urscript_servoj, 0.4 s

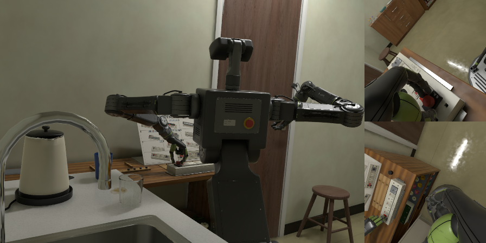R joints 92 120 -70 130 -47 83 -84, 237 -317 332, 8 94 -33, 34 -34 -88, 96, tips 15 -12 123, 21 106 124, 4 106 125, -13 107 122, -28 104 102. L joints 83 57 -106 116 103 -42 -46, 357 139 68, 0 1 -100, 4 100 1, 28, tips 15 -25 125, 24 -68 125, 7 -68 125, -10 -40 66, -22 -39 59. Torso joints 452. Base. Camera -1418 559 534, 96 -23 -14, -23 -97 6
servoj([1.6052, 2.1023, -1.2157, 2.2746, -0.8270, 1.4484, -1.4634]) # right
rq_move(0) # right
set_thumb([0.015, -0.012, 0.123]) # right
set_index([0.021, 0.106, 0.124]) # right
set_middle([0.004, 0.106, 0.125]) # right
set_ring([-0.013, 0.107, 0.122]) # right
set_little([-0.028, 0.104, 0.102]) # right
servoj([1.4421, 0.9977, -1.8583, 2.0178, 1.7995, -0.7355, -0.8100]) # left
rq_move(181) # left
set_thumb([0.015, -0.025, 0.125]) # left
set_index([0.024, -0.068, 0.125]) # left
set_middle([0.007, -0.068, 0.125]) # left
set_ring([-0.010, -0.040, 0.066]) # left
set_little([-0.022, -0.039, 0.059]) # left
set_torso([0.452])
set_base([0.000, 0.000, 0.0000])

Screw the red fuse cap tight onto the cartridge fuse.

servoj([1.6052, 2.1017, -1.2129, 2.2744, -0.8262, 1.4500, -1.4613]) # right
servoj([1.3051, 1.0954, -1.7640, 2.2404, 1.0435, -0.6815, 0.2481]) # left
set_thumb([0.015, -0.025, 0.124]) # left
set_middle([0.007, -0.069, 0.125]) # left
set_little([-0.021, -0.039, 0.059]) # left
set_base([0.000, 0.000, -0.0004])
